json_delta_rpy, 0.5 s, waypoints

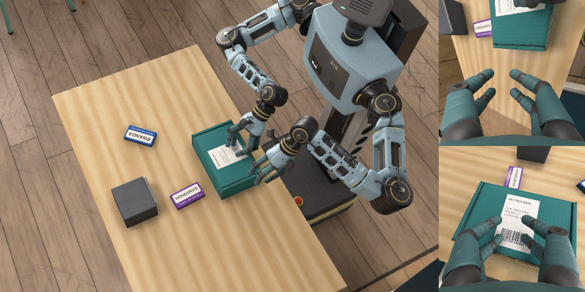R 473 65 103, 65 18 -74, 27 -96 0, 30, tips 19 -23 131, 19 23 131, -19 23 131, -19 -23 131. L 463 220 170, 47 -1 -88, -88 1 -47, 24, tips 18 4 131, 19 -36 132, -19 -36 131, -19 4 131. Base. Camera 947 764 1567, -25 -43 -87, -89 45 4

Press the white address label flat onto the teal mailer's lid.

{"right": {"position": {"x": -3.3, "y": -1.4, "z": -0.8}, "rotation": {"roll": 0.0, "pitch": 0.2, "yaw": -0.1}, "grip": 0.26, "thumb": {"thumb_x": 0.0, "thumb_y": 0.4, "thumb_z": -0.1}, "index": {"index_x": 0.0, "index_y": 0.1, "index_z": -0.1}, "middle": {"middle_x": 0.0, "middle_y": 0.3, "middle_z": 0.1}, "ring": {"ring_x": 0.0, "ring_y": 0.1, "ring_z": 0.1}}, "left": {"position": {"x": 0.2, "y": 0.1, "z": -0.3}, "grip": 0.21, "thumb": {"thumb_x": -0.1, "thumb_y": 0.2, "thumb_z": -0.7}, "index": {"index_x": 0.0, "index_y": -0.3, "index_z": 0.0}, "middle": {"middle_x": 0.0, "middle_y": -0.1, "middle_z": 0.0}, "ring": {"ring_x": 0.0, "ring_y": -0.8, "ring_z": -0.2}}, "base": {"forward": 0.1, "left": 0.0, "turn_left": 0.0}}
